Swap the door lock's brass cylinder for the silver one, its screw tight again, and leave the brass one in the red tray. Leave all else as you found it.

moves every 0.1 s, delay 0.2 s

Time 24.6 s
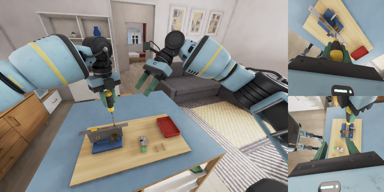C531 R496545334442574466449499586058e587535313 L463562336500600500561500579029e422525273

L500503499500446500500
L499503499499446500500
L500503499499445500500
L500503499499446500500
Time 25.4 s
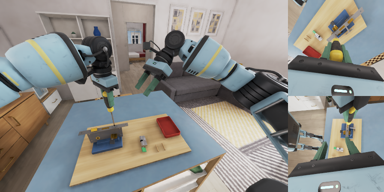C531 R496545334442574466449499586058e587535313 L463562336500600501418499557029e422523272

L500503500499445499500
L501503500500446500500
L502503500500446500500
L501503500500445500500
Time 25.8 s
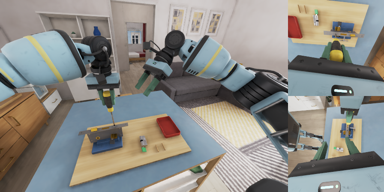C531 R496544334442574466449499586058e587534313 L463562335500600500402500480029e422520271

L501503500500446499500
L501503500500446499500
L501503501500449500500
L501503501500468500500
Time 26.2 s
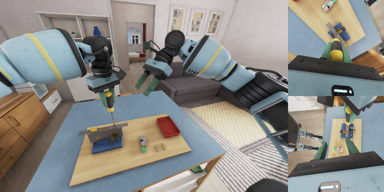C531 R496544334442574466449499586058e587534313 L463562335500600500438500421029e423518271

hold
hold
hold
L500499500
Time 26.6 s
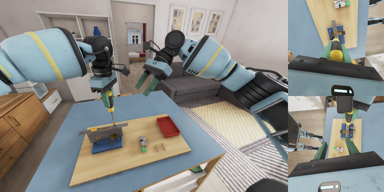C531 R496544334442574466449499586058e587534313 L463562335499600500482500402029e423517270

L500496500500503500500
L500496500500522500500
L500498500500542500500
L499500500499551500500
L499500500499553501500
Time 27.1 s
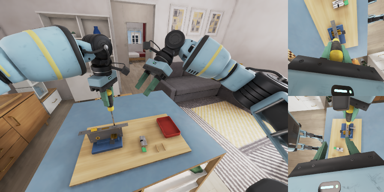C531 R496544334442574466449499586058e587534313 L463561335500600500468500405029e423517270

L500500500500553500500
L500500500500553500500
L499500500500552500500
L500500500500553500500
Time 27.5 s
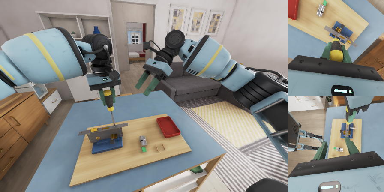C531 R496544334442574466449499586058e587534313 L463561335500600500410500456029e423520271

L500500500500553500500
L500500500500553501500
L500500501500553501500
L500500501499553500500
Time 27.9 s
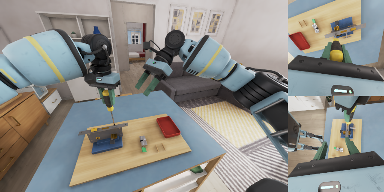C531 R496544334442574466449499586058e587534313 L463561335500600500406500534029e422522272

L500500500499553500500e502499501
L500500500500553500500
L500499500500553500500
L500500501500554500500
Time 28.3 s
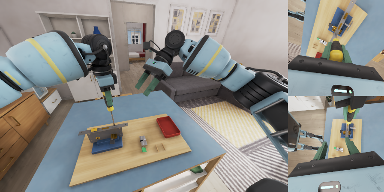C531 R496544334442574466449499586058e587534313 L463561335500600499460500592029e423523272

L501500501500553501500
L501500500499553501500
L501500500499553500500
L500500500500554500500
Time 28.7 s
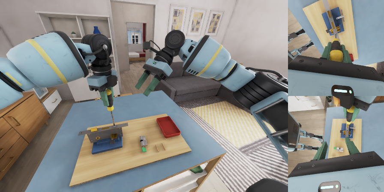C531 R496544334442574466449499586058e588534313 L463561336500600500539500592029e423524273

L500500500500553500500
L500500500499553500500
L501500500499553500500
L501501499500550500500
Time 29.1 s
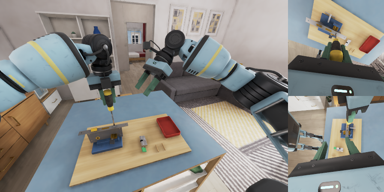C531 R496544334442574466449499586058e587534313 L463561336500600500593500536029e423526273

L500503499500530501500
L499505500500507501500
L500505500500479500500
L499504500500458500500
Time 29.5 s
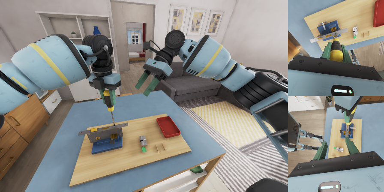C531 R496544334442574466449499586058e587534313 L463561336500600500596500470029e423527274

L499503500500448500500
L499503501500446500500
L499503500500446500500
L499503500500446500500e500495499
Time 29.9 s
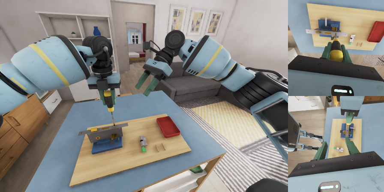C531 R496544334442574466449499586058e587534313 L463562336500600500598500521029e422527274

L499503500500446500500
L499503500500445500500
L499503500500446500500
L499503500499446500500
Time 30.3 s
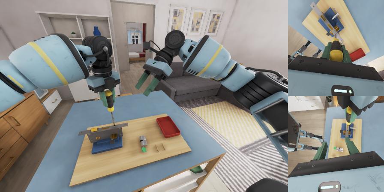C531 R496544334442574466449499586058e587534313 L463562336500600500553500585029e422525273

L499503499500445500500
L500503499500446500500
L500503499500446500500
L500503499499446500500
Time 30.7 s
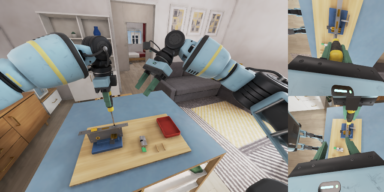C531 R496545334442574466449499586058e587534313 L463562336500600500475500597029e422524272

L500503499499446500500
L500503499499445500500
L501503499500446500500e501494498
L501503499500446500500
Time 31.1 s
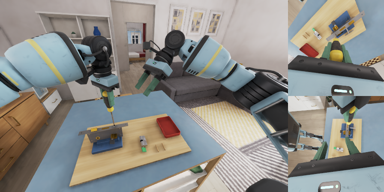C531 R496544334442574466449499586058e587534313 L463562336500600500418500557029e422523272

L501503500500446500500
L501503500499445499500
L500503500500446499500
L501503500500446500500
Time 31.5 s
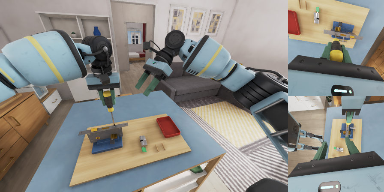C531 R496544334442574466449499586058e587534313 L463562335499600500405500470029e422520271

L501502500500446500500
L501502501500450500500
L500499501500468500500
L500496500500492500500
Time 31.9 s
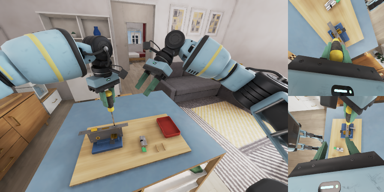C531 R496544334442574466449499586058e587534313 L463562335499600500456500410029e423519271

L500496500500520500500
L500498500500542500500
L499500499499551500500
L499500500499553500500
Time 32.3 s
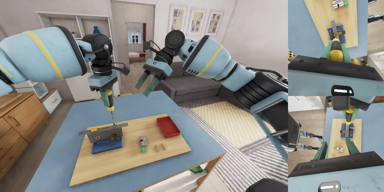C531 R496544334442574466449499586058e587534313 L463561335499600500468500405029e423518270

L500500500500553500500
L500500500500554500500e499501500
L499500500500553500500
L500499500500553500500
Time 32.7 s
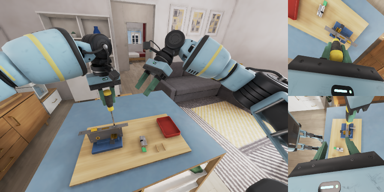C531 R496544334442574466449499586058e587534313 L463561335500600500410500456029e423520271

L500500500500553500500
L500500501500553501500
L500500501500553501500
L500500500499554500500
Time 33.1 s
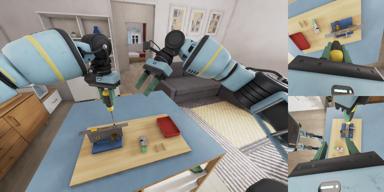C531 R496544334442574466449499586058e587534313 L463561335500600500406500535029e422522272

L500500500499553500500
L500500501500553500500
L500500501500553500500
L500500500500553500500
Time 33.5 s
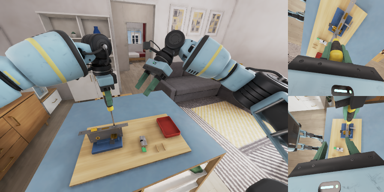C531 R496544334442574466449499586058e587534313 L463561335500600500460500592029e423523272

L501500500500554500500
L501500500499553501500
L501500500499553501500
L501500500500554500500
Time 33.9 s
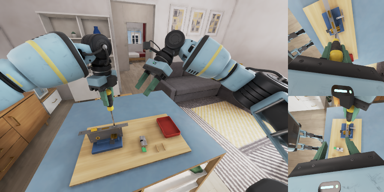C531 R496544334442574466449499586058e587534313 L463561336500600500539500592029e422525273

L500500500500553500500
L500500500500553500500
L500500500499553500500
L500500500500549501500
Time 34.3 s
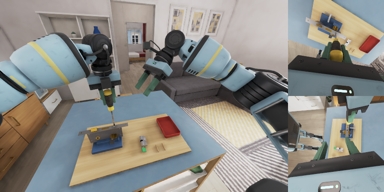C531 R496544334442574466449499586058e587534313 L463561336500600500594500535029e423526273

L501499500500531501500
hold
hold
L500500499500500500500
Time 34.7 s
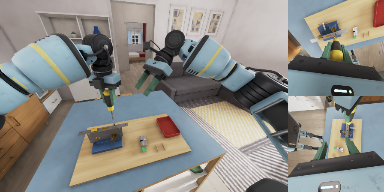C531 R496544334442574466449499586058e587534313 L463561336499600500595501470029e423527274

hold
hold
L500503500
L500506501500496500500
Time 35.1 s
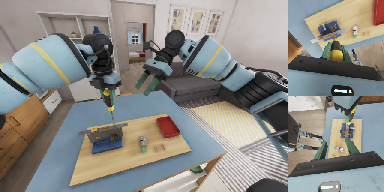C531 R496544334442574466449499586058e587534313 L463561336499600500595501469029e423527274

L499505501500478499500
L499503500500458499500e499497500
L499503500500448500500
L500503500500447500500
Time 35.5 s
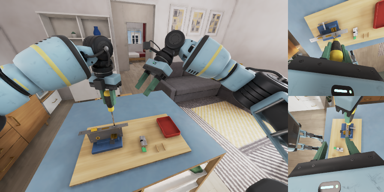C531 R496544334442574466449499586058e587534313 L463562336499600500597501475029e423528274

L499503500500447500500
L499503500500446500500
L499503500500446500500
L499503500500446500500
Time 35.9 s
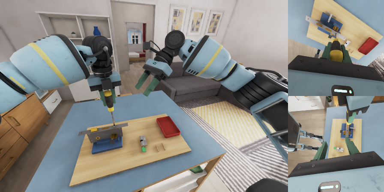C531 R496545334442574466449499586058e587535313 L463562336500600500587500549029e422526273

L499503500499446500500
L499503500499446500500
L500503499500447500500
L500503499500447500500e499495498
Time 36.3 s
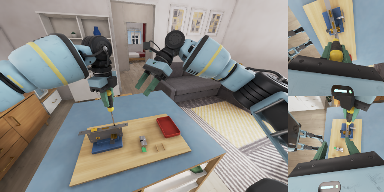C531 R496544334442574466449499586058e587534313 L463562336500600500514500599029e422525273

L500503499500447500500
L500503499499446500500
L500503499499446500500
L500503499500446500500
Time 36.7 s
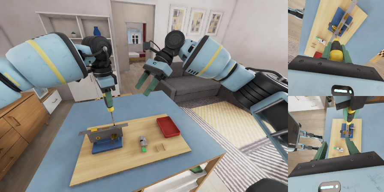C531 R496545334442574466449499586058e587534313 L463562336500600500447500585029e422524272

L501503499500446500500
L501503500499446499500
L501503500499446499500
L501503500500446500500
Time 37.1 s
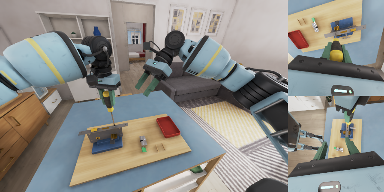C531 R496545334442574466449499586058e587535313 L463562335500600501401500510029e422522272

L501503500500447500500
L501503500500447500500e502494498
L501503500500446500500
L501502500500450500500
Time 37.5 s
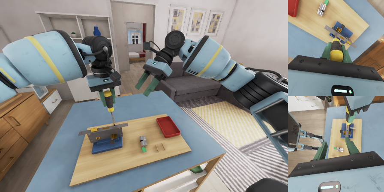C531 R496545334442574466449499586058e587535313 L463562335500600500418500443029e422521271

L501499500500469500500
L500496500500492500500
L500496500499520500500
L500498500499542500500
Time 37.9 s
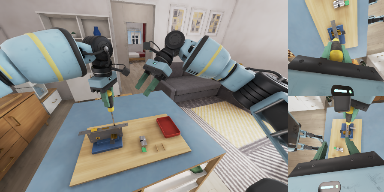C531 R496545334442574466449499586058e587535313 L463562335499600500478500402029e423518271

L500500500500551500500
L499499500500553500500
L499500500500554500500
L499500500500553500500
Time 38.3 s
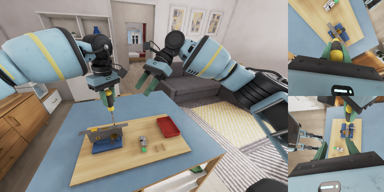C531 R496545334442574466449499586058e587534313 L463561335500600500435500424029e423519271

L500500500500553500500
L500500500500553501500
L500500500500554501500
L500500501499553500500
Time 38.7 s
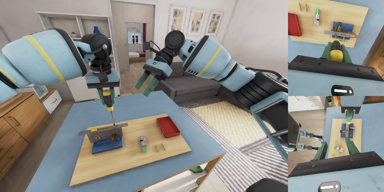C531 R496545334442574466449499586058e587535313 L463561335500600500401500484029e422522272

L500500501499553500500
L500500501500553500500
L500500500500553500500
L500500500500553500500
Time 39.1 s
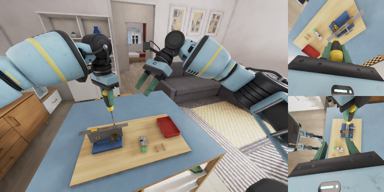C531 R496545334442574466449499586058e587535313 L463561336500600500427500569029e423524272

L500500501500553500500
L500500501499553500500e502500500
L501500500499553501500
L501499500500553501500
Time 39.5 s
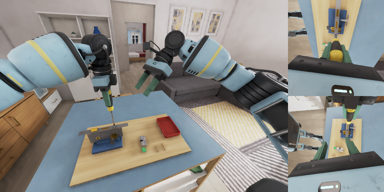C531 R496545334442574466449499586058e587535313 L463561336500600500500500600029e422525273

L501500500500554500500
L500500500500553500500
L500500500500553500500
L500500499499552500500
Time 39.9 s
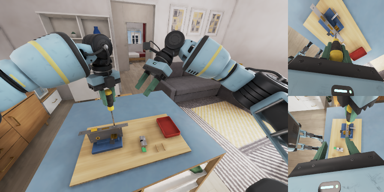C531 R496545334442574466449499586058e587535313 L463561336500600500572500569029e423526273

L500500499499552501500
L501500500500549501500
L501503500500531500500
L500506500500507500500
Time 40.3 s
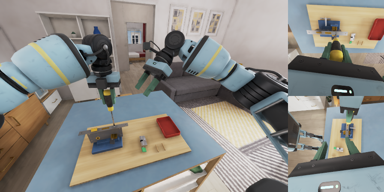C531 R496545334442574466449499586058e587535313 L463561336500600499600500496029e423527274

L499505500500479500500
L499503500500458499500
L499503500500448500500
L500503501500446500500
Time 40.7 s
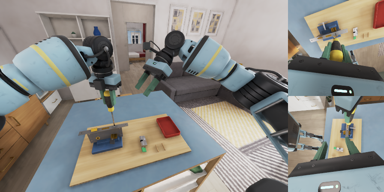C531 R496545334442574466449499586058e587535313 L463562336500600500598500482029e423528274

L500503500499445500500
L499503500500445500500
L499503500500446500500e499496498
L499503500500446499500
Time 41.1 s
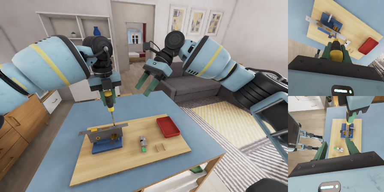C531 R496545334442574466449499586058e587535313 L463562336500600500587500549029e423527274

L499503500500446500500
L499503500500446500500
L500503499500446500500
L500503499500446500500
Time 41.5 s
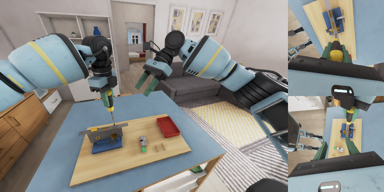C531 R496545334442574466449499586058e587535313 L463562336500600500514500599029e422525273

L500503499500446500500
L500503500499446499500
L500503500499445499500
L500503499500445500500
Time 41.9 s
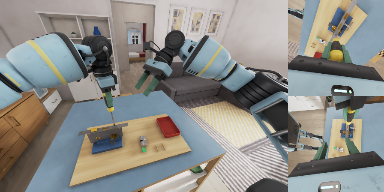C531 R496545334442574466449499586058e587535313 L463562336500600501439499579029e422524273

L501503499500446500500e501494499
L501503499500447500500
L501503500500446500500
L501503500499445499500
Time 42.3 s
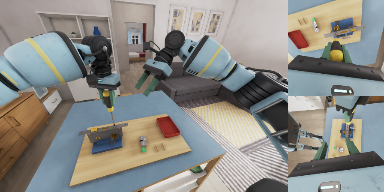C531 R496545334442574466449499586058e587535313 L463562336500600500401500510029e422522272

L500503500500446499500
L501502500500446500500
L501502500500445500500
L501502501500449500500
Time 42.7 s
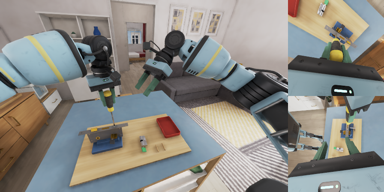C531 R496545334442574466449499586058e587535313 L463562335500600500424500435029e422520271

L501502500500468500500
L500503500
hold
hold
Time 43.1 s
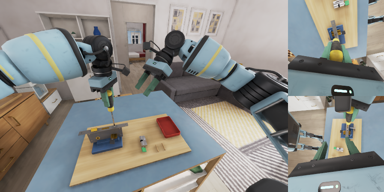C531 R496545334442574466449499586058e587535313 L463562335499600500481500402029e423519271

L500499500
L500496500499503500500
L500496500499522500500
L500498500500542500500
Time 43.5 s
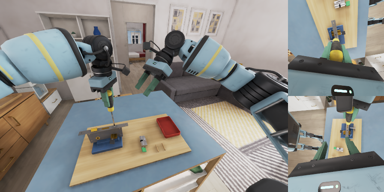C531 R496545334442574466449499586058e587534313 L463562335499600500481500402029e423519271

L499499500500551500500
L499500500500553500500
L500500500500553500500
L500500500500553500500e499501500
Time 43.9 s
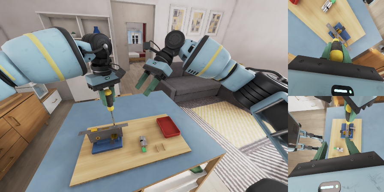C531 R496545334442574466449499586058e587534313 L463560335500600500427500431029e423520271

L499500500500554501500
L499500500500553501500
L500500500499553500500
L500500501499553500500
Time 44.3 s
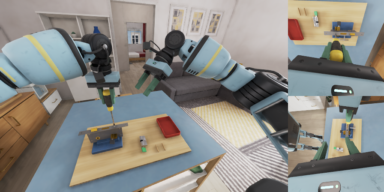C531 R496545334442574466449499586058e587534313 L463561335499600500400499505029e422521272

L500500501500553500500
L500500500500553500500
L500500500500553500500
L500500501500553500500
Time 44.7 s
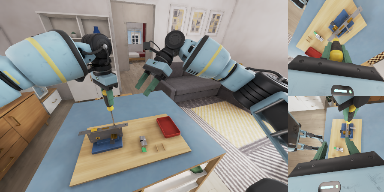C531 R496545334442574466449499586058e587534313 L463561336500600500435500576029e423523272

L500500501499553500500
L501500500499554501500
L501500500500553501500
L501500500500553500500
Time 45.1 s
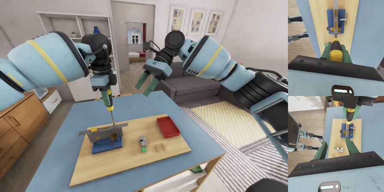C531 R496545334442574466449499586058e587535313 L463561336500600499510501600029e423525273

L500500500500553500500
L500500500499553500500
L500500500499553500500
L501500500500553500500
